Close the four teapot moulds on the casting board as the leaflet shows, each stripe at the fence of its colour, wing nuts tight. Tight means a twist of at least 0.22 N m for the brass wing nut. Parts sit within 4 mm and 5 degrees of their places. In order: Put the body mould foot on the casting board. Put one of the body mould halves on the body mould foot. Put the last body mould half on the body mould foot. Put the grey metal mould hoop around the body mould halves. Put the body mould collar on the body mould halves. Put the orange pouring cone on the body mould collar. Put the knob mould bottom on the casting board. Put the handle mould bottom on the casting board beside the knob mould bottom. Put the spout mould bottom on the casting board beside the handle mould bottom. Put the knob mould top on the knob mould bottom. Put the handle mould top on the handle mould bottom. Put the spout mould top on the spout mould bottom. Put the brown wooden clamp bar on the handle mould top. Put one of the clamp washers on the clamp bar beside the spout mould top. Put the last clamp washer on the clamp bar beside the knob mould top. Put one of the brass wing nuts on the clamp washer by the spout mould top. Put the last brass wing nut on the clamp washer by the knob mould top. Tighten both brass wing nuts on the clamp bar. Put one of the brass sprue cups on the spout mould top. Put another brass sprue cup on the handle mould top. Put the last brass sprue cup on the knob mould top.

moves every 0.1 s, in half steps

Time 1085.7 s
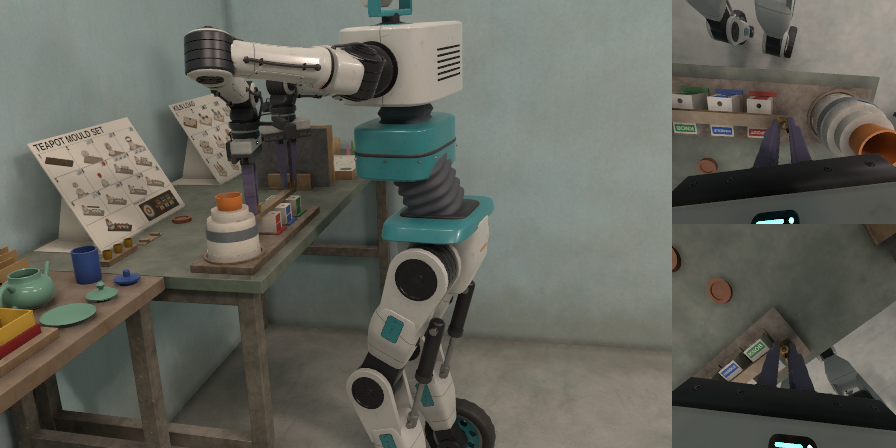C516 R463600693500600500590500543015e504541755 L446600633500600500492500400015e443508562

hold
hold
R500500500500514500500
R500500500500528500500
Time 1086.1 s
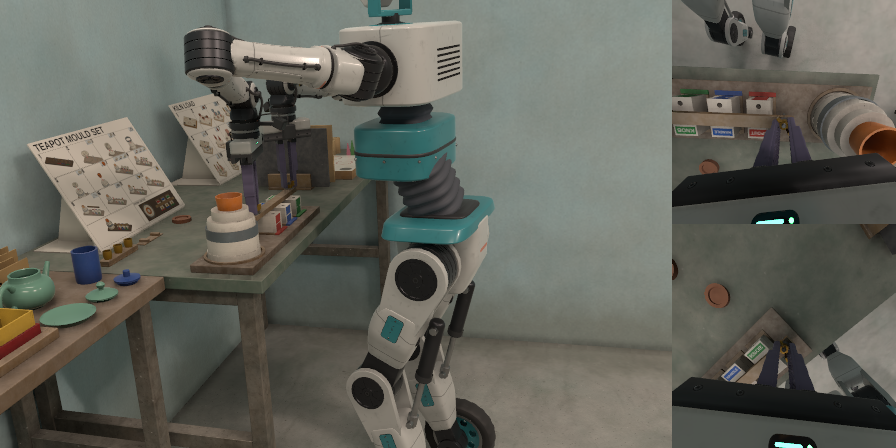C516 R463600693500600500593500536015e504541755 L446600633500600500491500400015e443508562

R500500500500540500500
R500500500500548500500
R500500500500544500500
R500500500500534500500
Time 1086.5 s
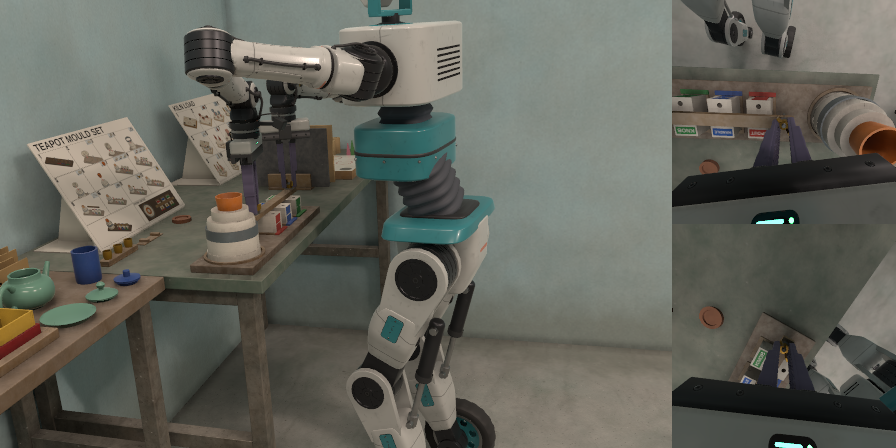C516 R463600693500600500600500506015e504542755 L446600633500600500491500400015e443508562

R500500500500520500500
hold
hold
R500500500500518500500
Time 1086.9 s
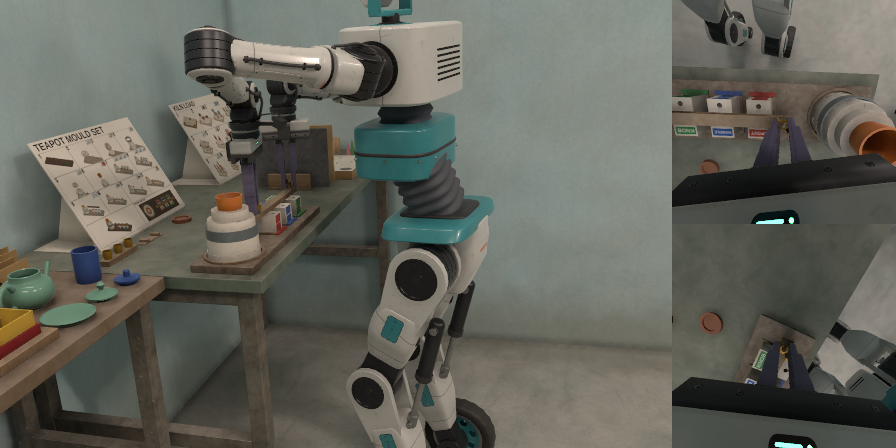C516 R463600693500600500600500500015e504543755 L446600633500600500491500400015e443508562

R500500500500534500500
R500500500500540500500
R500500500500538500500
R500500500500524500500
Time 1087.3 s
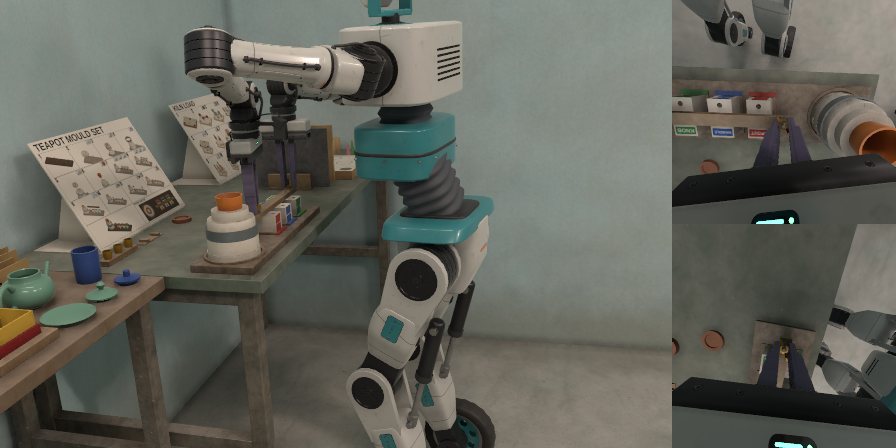C516 R463600693500600500597500475015e504544755 L446600633500600500491500400015e443508562

hold
hold
R500500500500504500516 L500500500500504500516
hold
hold
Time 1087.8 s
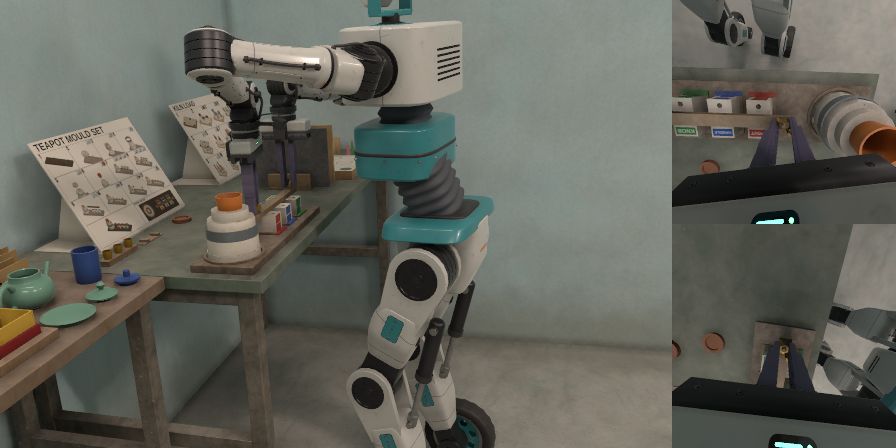C516 R463600693500600500596500474016e504544755 L446600633500600500490500400031e443508562

hold
hold
hold
hold
hold
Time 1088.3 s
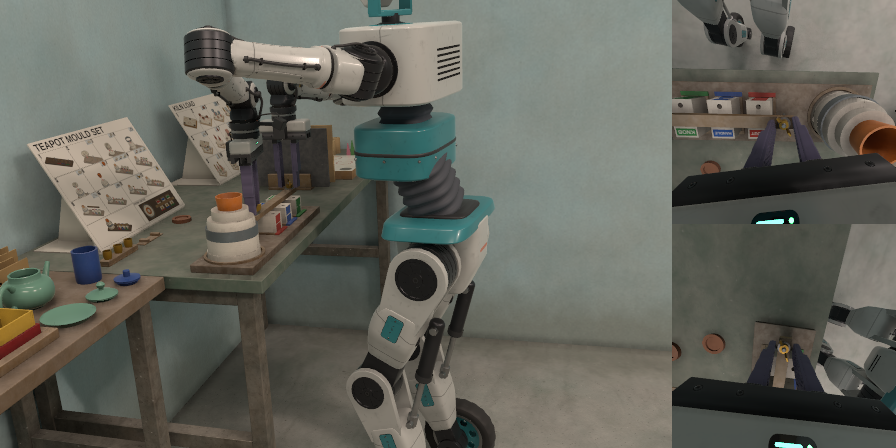C516 R463600693500600500596500472031e504544755 L446600633500600500489500401031e443508562

R500488500 L500488500
R501472503500496500500 L498474499500500500503
R506454513500482500500 L491458496500496500500
R511444528500464500500e508450529 L479450492500492500500
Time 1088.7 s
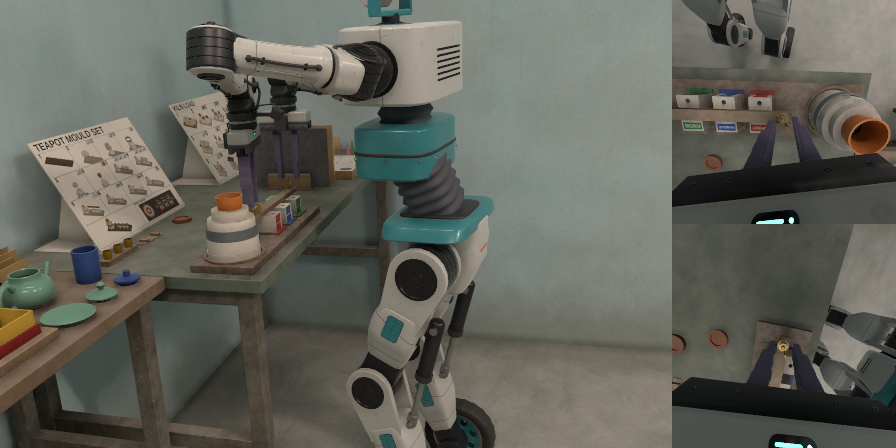C516 R464593695500600500598500482031e504541756 L444593632500600500491500400031e445506560

R520450544498442499500e527442549 L447458488500486500500
R527460557496422499500 L418476480498478499500
R529468564496414499500 L404492477498474499500e505498493
R530472567496412499500e554472550 L402502476500474500500
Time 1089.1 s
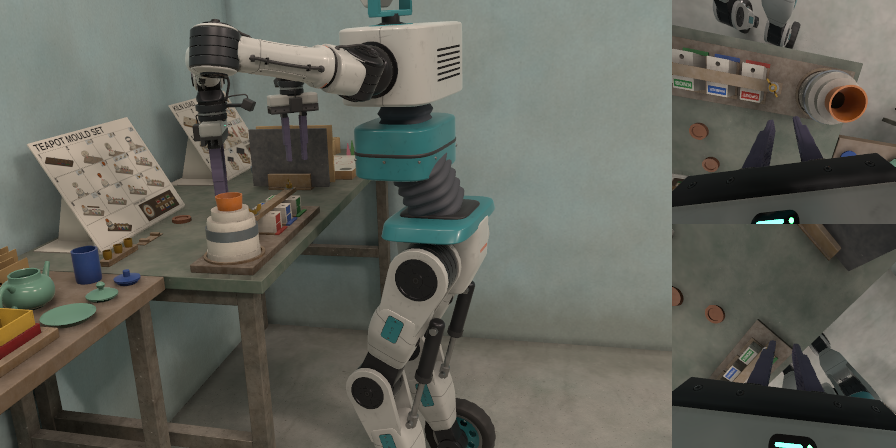C516 R469584707501600497592500538031e512532766 L427589628501600500507500400034e447505557

R530472567497412497500e553462546 L402510476499474502500
R530472567498412495500e550468538 L403516474499472502500
R530474567498412495500e546482530 L403520474499472502500
R532474568498412495500e550468532 L402522476499474502500
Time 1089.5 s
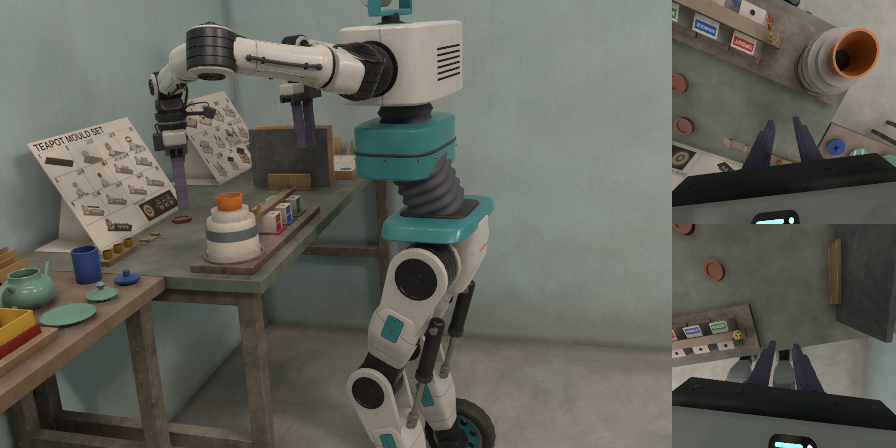C516 R476578722506600497549500587031e523526775 L406592622501600500528500404034e445506560

R531472570498412495500e550466527 L402522476499474502500
R530472569500412496500e549462523 L402522476499474502500
R530472569500410496500e547456518 L402520476499474502500
R531474570502410494500e547462516 L402522476499474502500
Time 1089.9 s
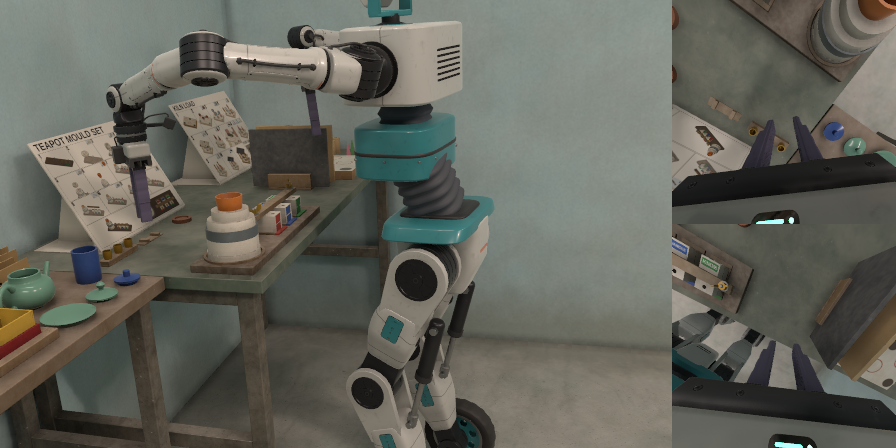C516 R483572737509600501484500599031e535517781 L384597617502600500546499411034e440509568

R529474571502412494500e546472513 L402522478499472504500
R529476571502412494500e549476512 L407526480499474504500
R529482571504412495500e551484511 L427534483499480502500
R529488571503412497500 L453542489499488502500
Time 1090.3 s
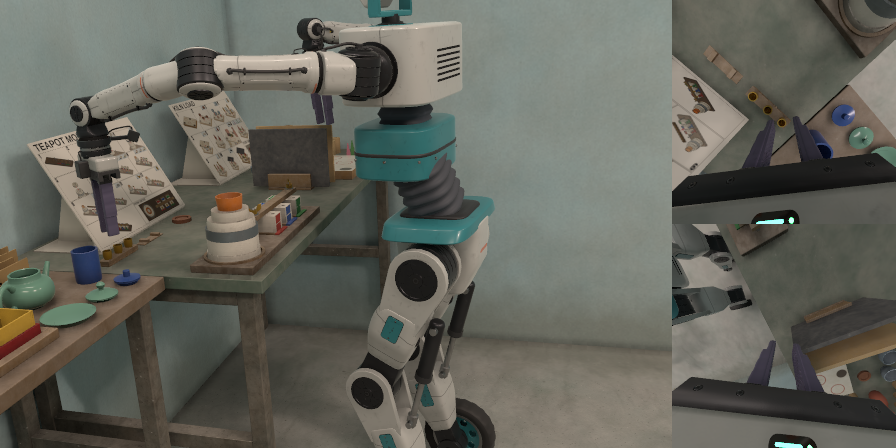C516 R489568753509599510427500568031e546512783 L367603612502600500561499421034e434516582

R527490570503412497500 L476540495
R525492569505412498500 L489530500500498504500
R527494570505412498500 L497516501
R525494569505410498500 L500506500
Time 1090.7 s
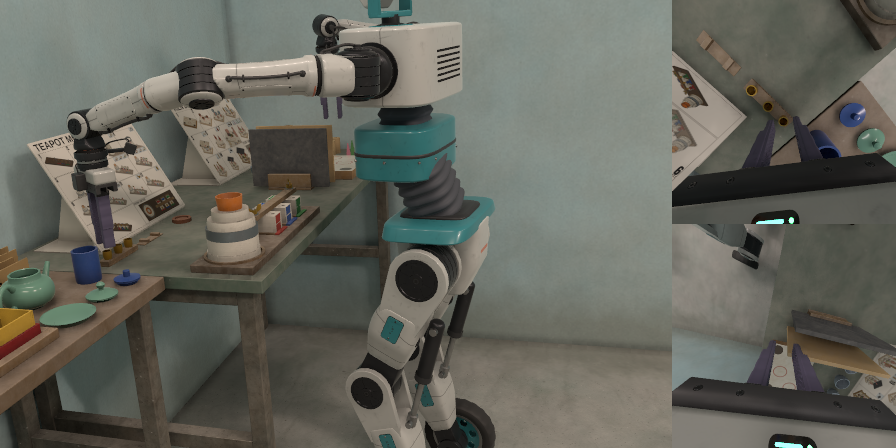C516 R495566768501599516400500509031e560515786 L365608612500600500562500422034e433521586

R525494569506410500500 L500500500500500500500
R524494567506412500500e581506494
R525492565506414500500
R522492562504416501500
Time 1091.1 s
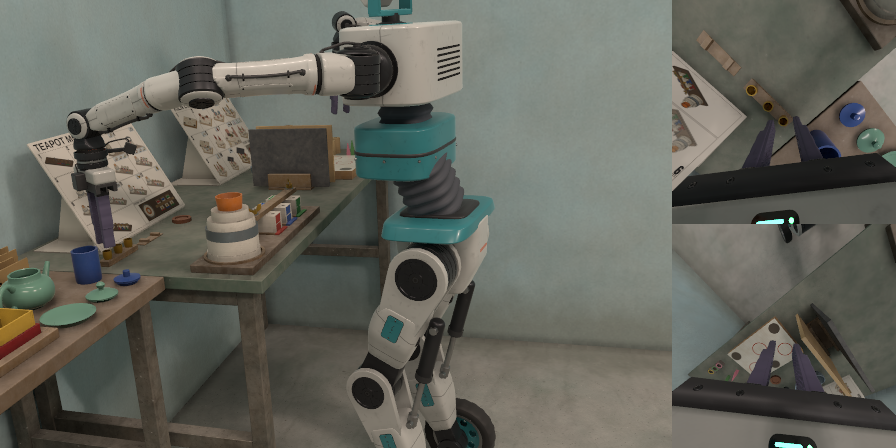C516 R500565782489598516416500446031e577517784 L365608612500600500562500422034e433521586

R518496548504434501500
R511498532504456501500
R505498515502478501500
hold
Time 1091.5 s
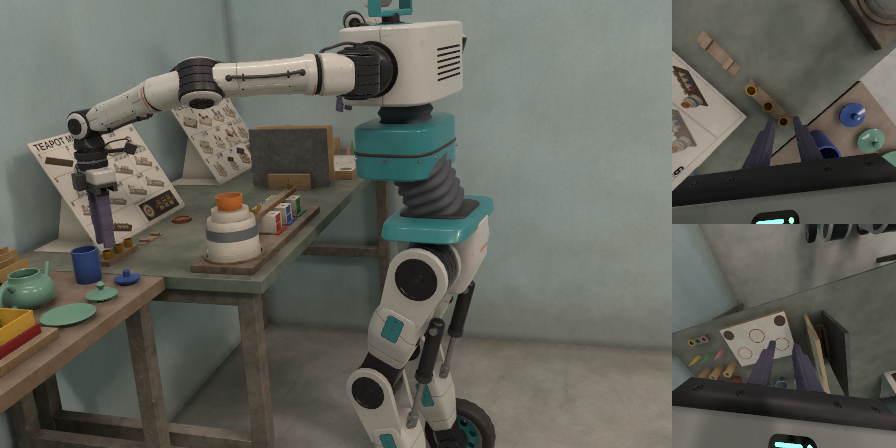C516 R502564788484598513434499425031e585519782 L365608612500600500562500422034e433521586

hold
hold
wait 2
R498500499
hold
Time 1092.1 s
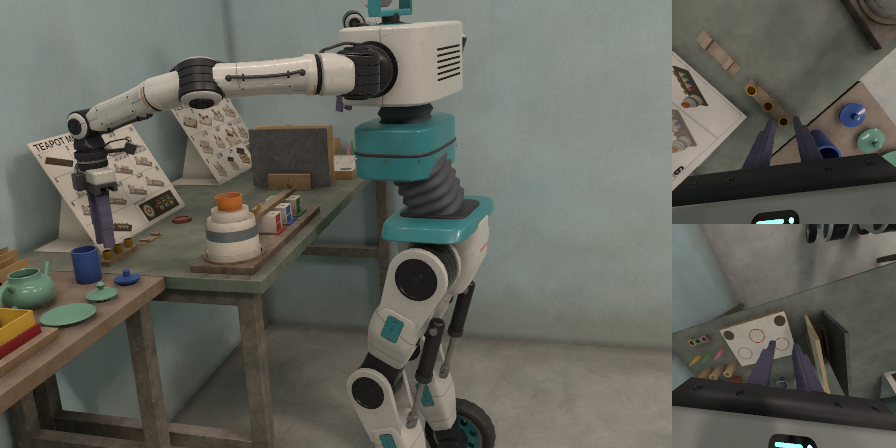C516 R502564788484598514434500425031e585519783 L365608612500600500562500422034e433521586

hold
hold
L498506499
L497514501
L499524502
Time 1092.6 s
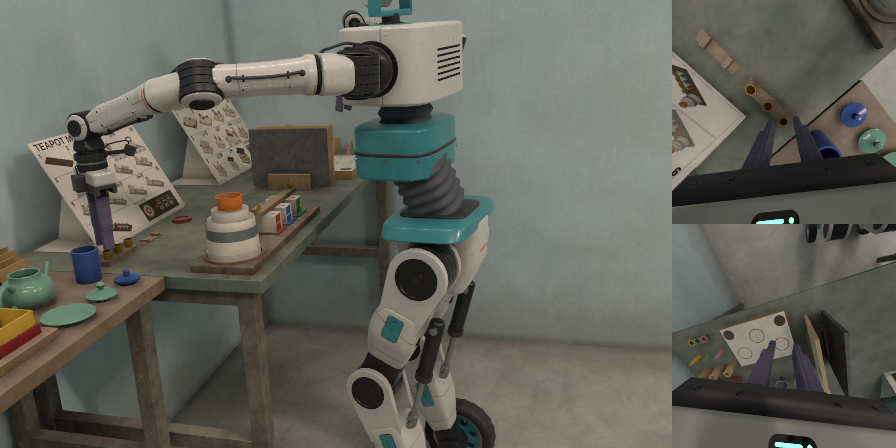C516 R502564788484598514434500425031e585519783 L365609612500600500562500422034e433522587

L500528500
L500524500
L500518500
hold
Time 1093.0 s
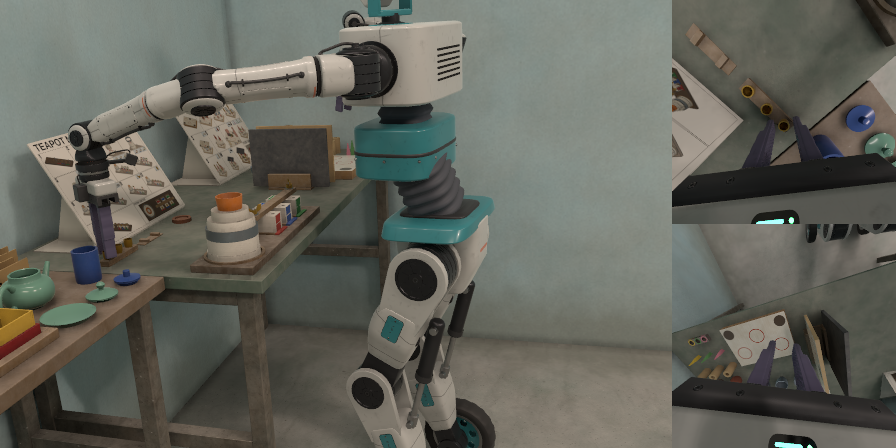C516 R502564788484598514434500425031e585519783 L365615612500600500562500422034e432525588

hold
L500500500500500500466
hold
hold
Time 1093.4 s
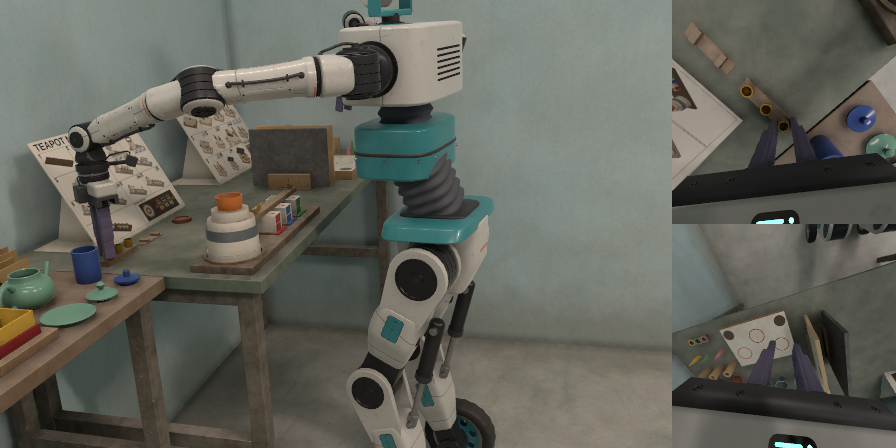C516 R502564788484598514434500425031e585519783 L365615612500600500562500422019e432525588

hold
hold
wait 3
L499488502
L499472502
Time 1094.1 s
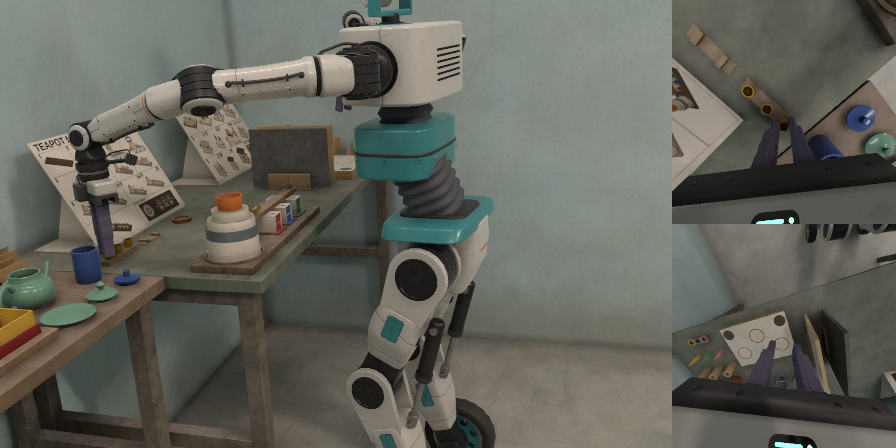C516 R502564788484598514434500425031e585519783 L365613612500600500562500422019e432525588

L502448501500502500500
L512430502498504499500
L534426511500510500500
L563436520500518500500
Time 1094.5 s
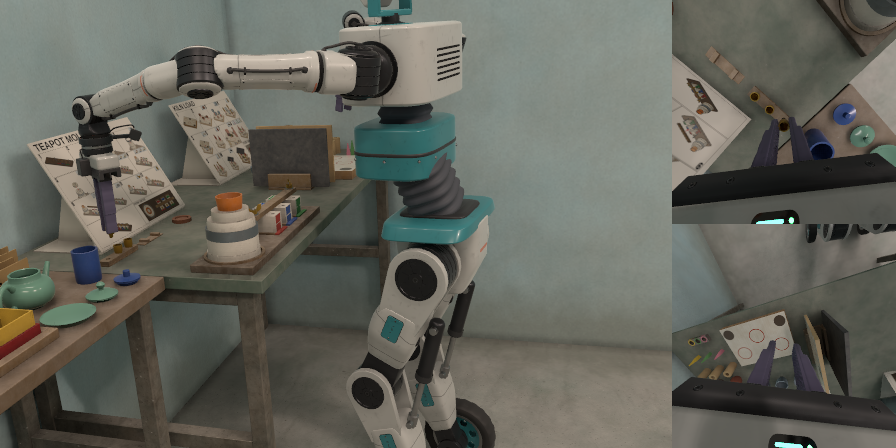C516 R502564788484598514434500425031e585519783 L370599614499600500557500418019e434516581

L584458526501524498500
L598476530499528497500
L601486534499530497500e523474455
L601486534501530498500
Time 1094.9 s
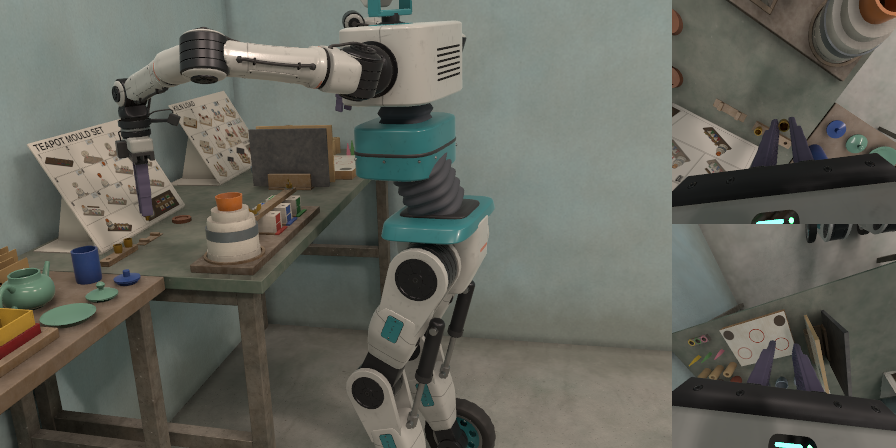C516 R502564788484598514434500425031e585519783 L390593621499600499539500408019e440508568

L603486533501530496500
L603486533500530496500
L602488534499530497500
L602486534499530497500
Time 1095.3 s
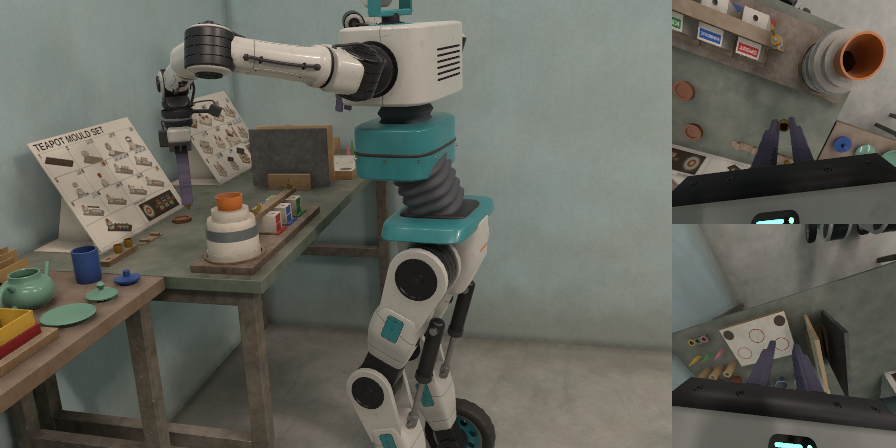C516 R502564788484598514434500425031e585519783 L412590628499600499517500402019e443506562

L601486534501530498500e505488498
L601486534501530496500e503482503
L602488534500530496500
L602490534499530497500
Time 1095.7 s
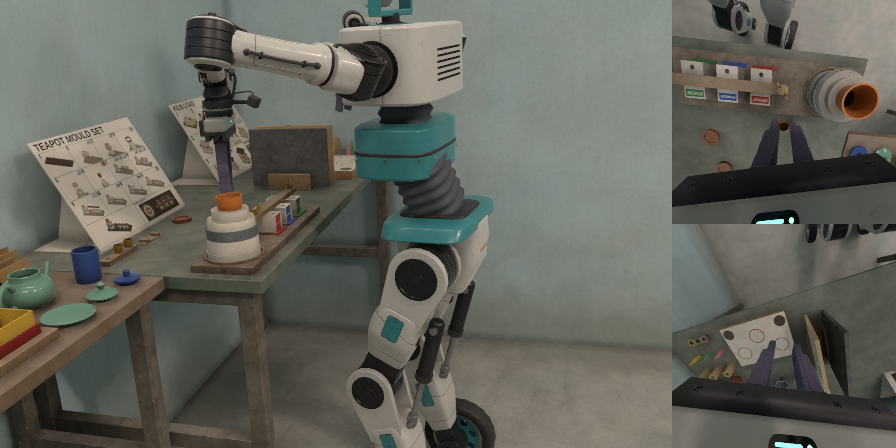C516 R502564788484598514434500425031e585519783 L434587635500600499495499400019e444502563

L602494534501530498500
L599502533501528498500
L582522527501524498500e484490543
L561538521501518498500
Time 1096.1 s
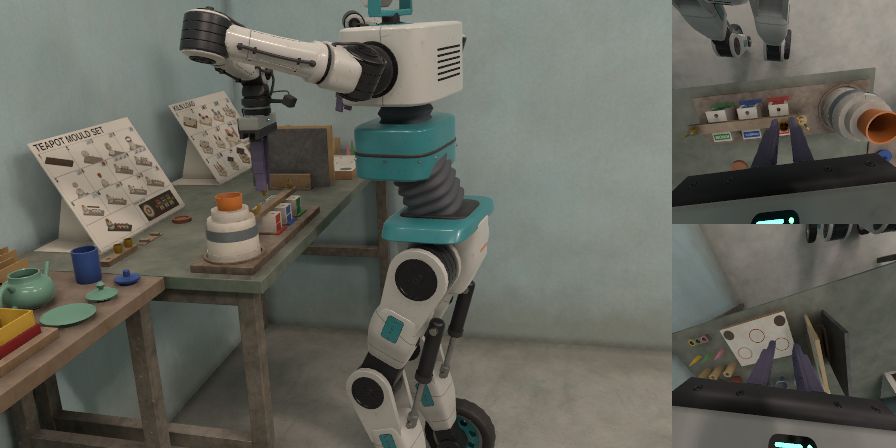C516 R502564788484598514434500425031e585519783 L454590642499600499475499403019e441499571

L534540511501510498500
L512532502
L502518501
hold
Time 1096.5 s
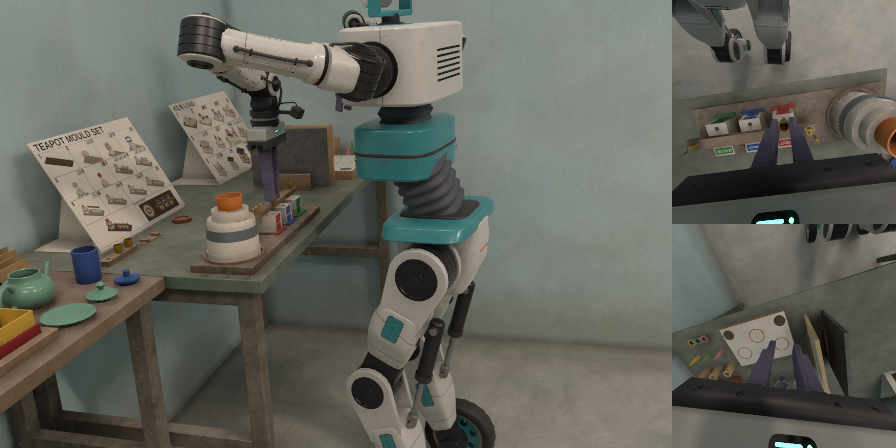C516 R502564788484598514434500425031e585519783 L457595642500600500473500404019e439502575

hold
hold
L496504500
L495510502
L497516503
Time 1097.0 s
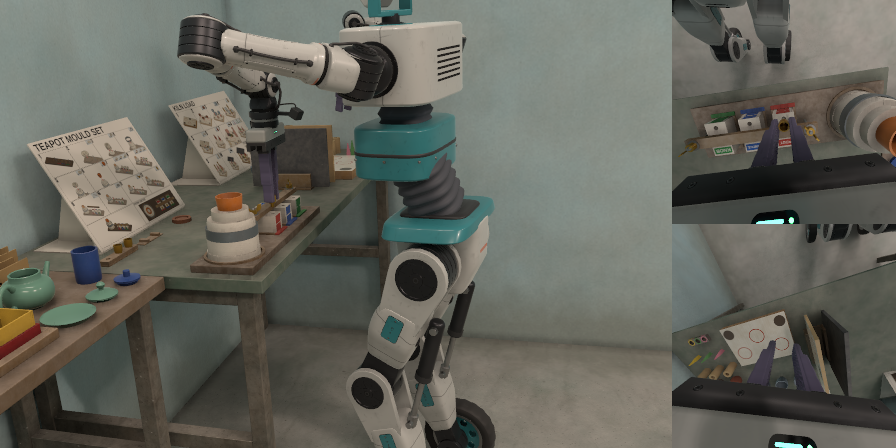C516 R502564788484598514434500425031e585519783 L456596643500600500473500404019e438502575

L499520502
L500522500
L501520498
L500518500
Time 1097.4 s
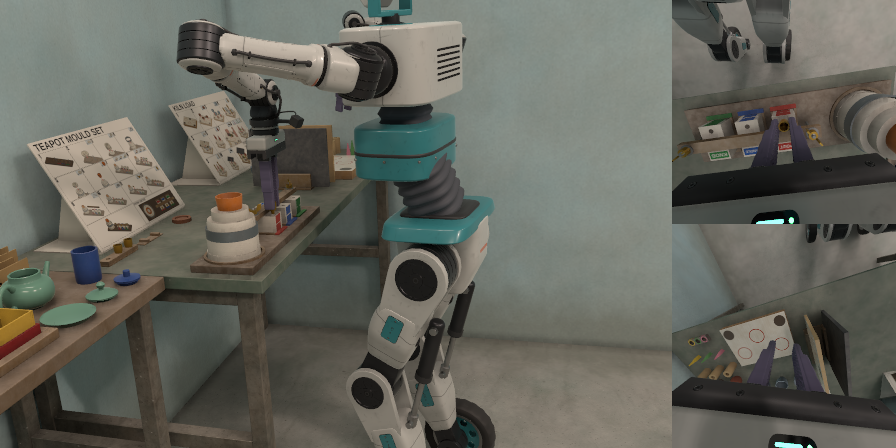C516 R502564788484598514434500425031e585519783 L456601643500600500473500404019e437505576

L500514500
hold
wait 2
L500500500500500500510
L500500500500500500508
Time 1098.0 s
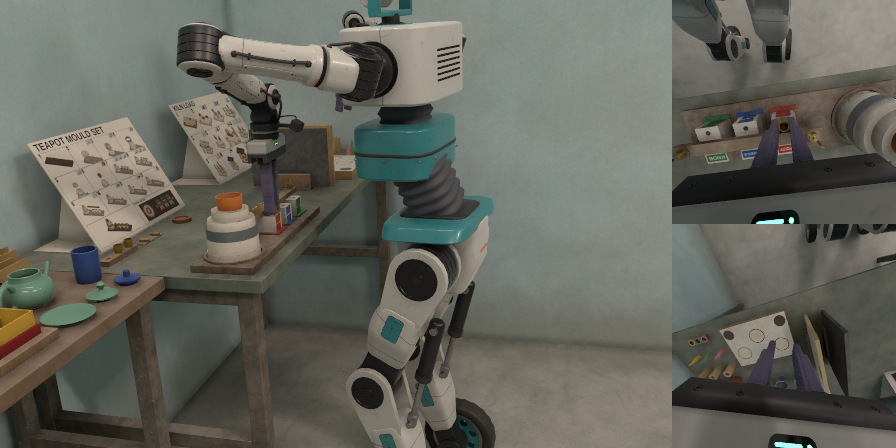C516 R502564788484598514434500425031e585519783 L456603643500600500473500404019e437506577

hold
hold
hold
hold
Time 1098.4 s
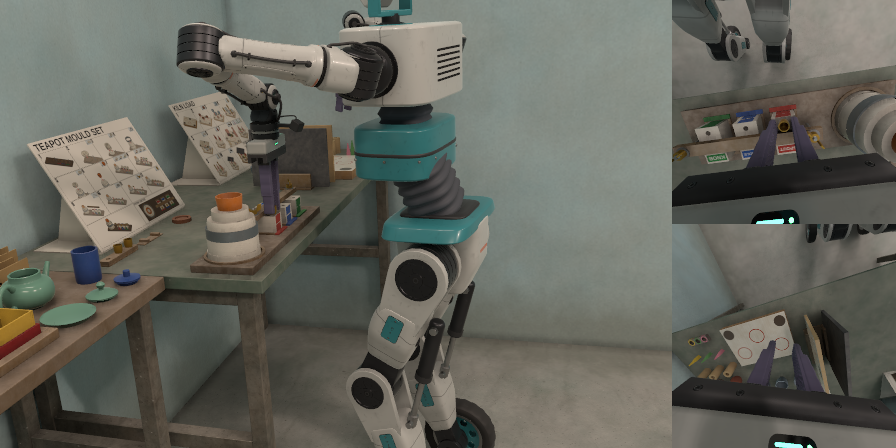C516 R502564788484598514434500425031e585519783 L456603643500600500473500404027e437506577

hold
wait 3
L500488500
L497470501500500500507
L496446500e513470483
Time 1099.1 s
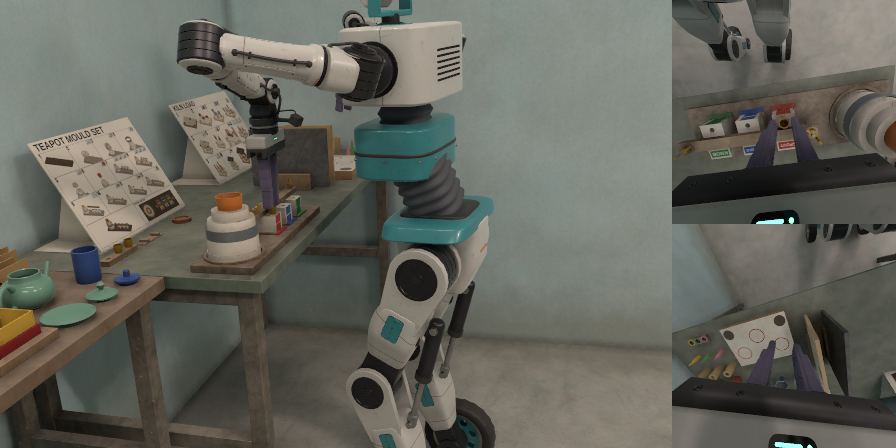C516 R502564788484598514434500425031e585519783 L455598643500600500473500404027e438504576

L486434497500496500500e518466475
L451454488500484500500e518486464
L412484479500472500500e515506461
L392504474500468500500
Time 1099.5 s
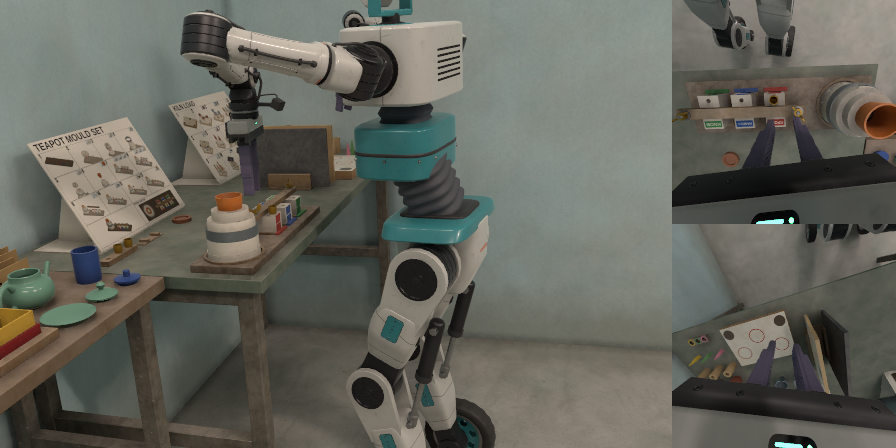C516 R502564788484598514434500425031e585519783 L442590640500600500487500401034e441501569

L392510474500466500500
L394512475498466499500
L394516475497468501500
L394518475499468502500
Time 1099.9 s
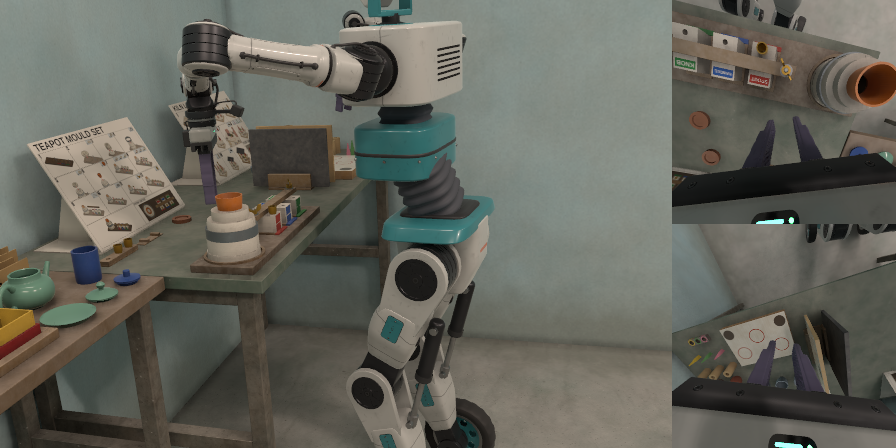C516 R502564788484598514434500425031e585519783 L419593634501600500512500401034e442505566

L394518475499466502500e492504514
L392516474499468502500
L391516476499468502500
L393518477499468502500
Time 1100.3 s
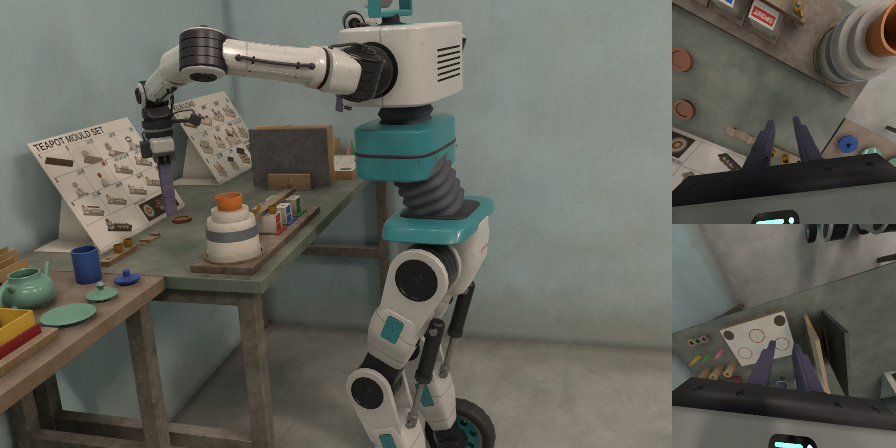C516 R502564788484598514434500425031e585519783 L396597629502600500536499407034e439507570

L393516477499468504500
L393516477500466504500
L397520478501468503500
L415530481499474502500
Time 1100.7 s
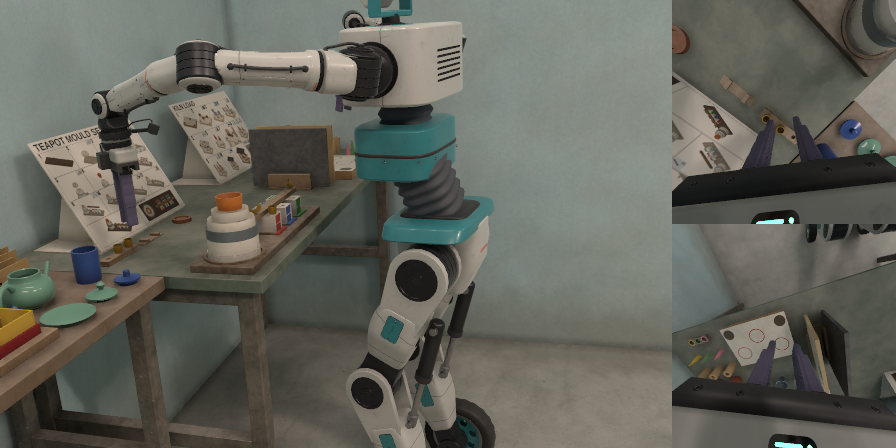C516 R502564788484598514434500425031e585519783 L374600623501600500557500418034e434513581

L440540488499482502500
L468540494
L487532499
L496518500499498504500
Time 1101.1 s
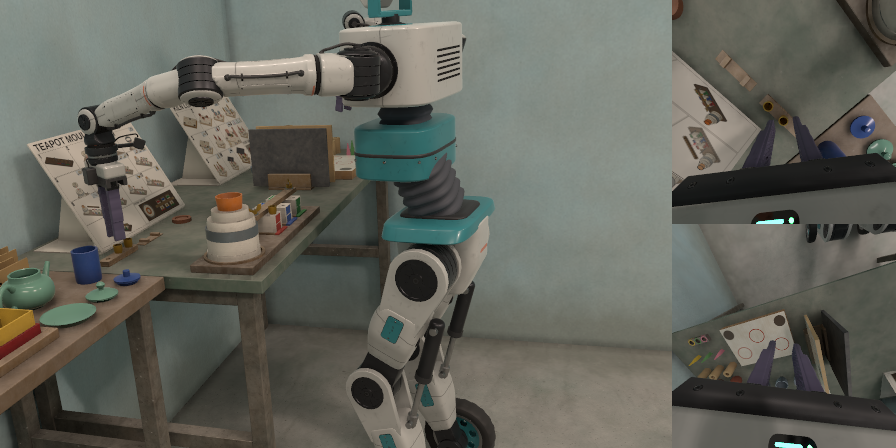C516 R502564788484598514434500425031e585519783 L368608622501600500562500421034e432520589

L500506500499498502500
L500500500
hold
L499502502
L499508502
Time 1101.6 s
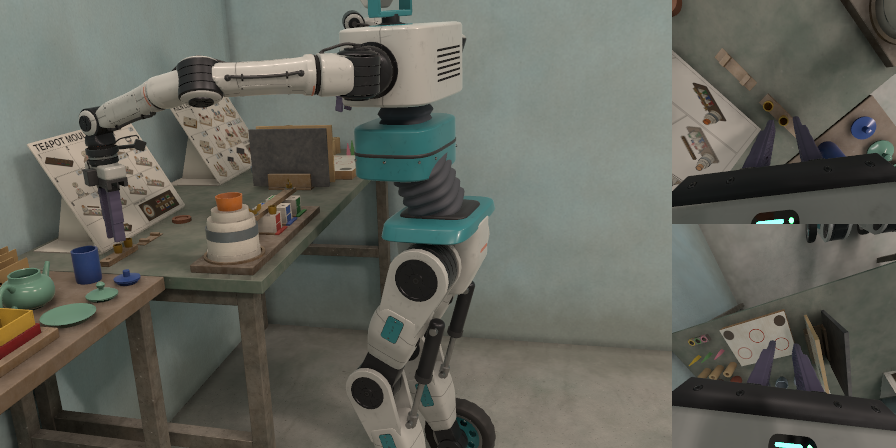C516 R502564788484598514434500425031e585519783 L368608622500600500562500422034e432521589

L499514502
L497522501
L498528499
L500526500
